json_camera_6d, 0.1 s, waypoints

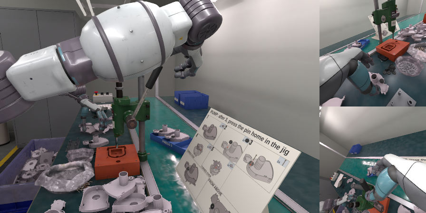R 31 -136 700, -64 26 72, 76 23 60, 72, tips 21 11 153, 30 104 155, 6 104 154. L -362 116 1123, 3 99 -12, -98 5 18, 79, tips 21 -11 153, 34 -110 155, 9 -110 154. Base. Camera 1231, 1 -97 -23
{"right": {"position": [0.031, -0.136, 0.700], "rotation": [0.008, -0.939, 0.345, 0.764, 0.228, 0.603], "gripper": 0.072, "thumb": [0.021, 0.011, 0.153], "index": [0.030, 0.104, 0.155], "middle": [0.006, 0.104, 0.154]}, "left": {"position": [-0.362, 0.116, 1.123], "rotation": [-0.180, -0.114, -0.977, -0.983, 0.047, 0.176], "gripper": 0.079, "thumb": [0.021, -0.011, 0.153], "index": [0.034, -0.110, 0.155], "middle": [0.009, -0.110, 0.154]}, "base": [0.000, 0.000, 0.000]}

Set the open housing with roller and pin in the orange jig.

{"right": {"position": [0.030, -0.137, 0.700], "rotation": [0.005, -0.937, 0.349, 0.765, 0.229, 0.602], "gripper": 0.073, "thumb": [0.021, 0.010, 0.153], "index": [0.030, 0.104, 0.155], "middle": [0.006, 0.104, 0.154]}, "left": {"position": [-0.360, 0.117, 1.138], "rotation": [-0.017, -0.251, -0.968, -0.998, 0.066, 0.000], "gripper": 0.057, "thumb": [0.021, -0.020, 0.153], "index": [0.034, -0.097, 0.154], "middle": [0.009, -0.096, 0.154]}, "base": [0.000, 0.000, 0.000]}
